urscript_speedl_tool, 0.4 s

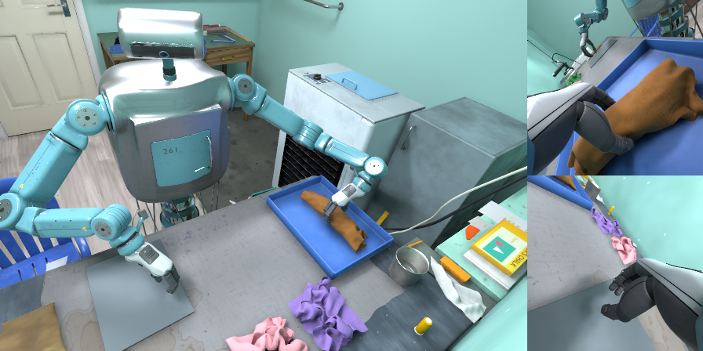R -198 761 439, 8 100 -3, 88 -9 -47, 30, tips 15 24 124, 21 69 125, 4 69 126. L 329 779 745, -6 100 -4, 84 7 53, 58, tips 15 -8 124, 22 -81 126, 4 -82 125. Base. Camera 814, 6 64 77, 100 -9 0

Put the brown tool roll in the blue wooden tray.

speedl(in_tool([0.000, 0.000, 0.000, 0.00, 0.00, 0.00]), a=5) # right
rq_move(175) # right
set_thumb([0.000, 0.000, 0.000]) # right
set_index([0.000, 0.000, 0.000]) # right
set_middle([0.000, 0.000, 0.000]) # right
speedl(in_tool([-0.001, 0.043, 0.013, 0.00, 0.00, 0.00]), a=5) # left
rq_move(141) # left
set_thumb([0.000, 0.000, 0.000]) # left
set_index([0.000, 0.000, 0.000]) # left
set_middle([0.000, 0.000, 0.000]) # left
set_base([0.000, 0.000, 0.000])
